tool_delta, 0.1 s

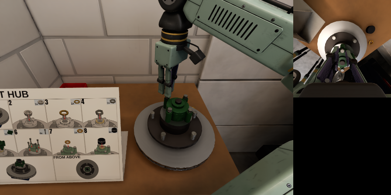R 68 259 352, 0 100 0, 70 0 71, 19. Base. Camera 489, 0 65 76, 100 0 0

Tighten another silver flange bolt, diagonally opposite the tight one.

R500500501501501537500 B500500500
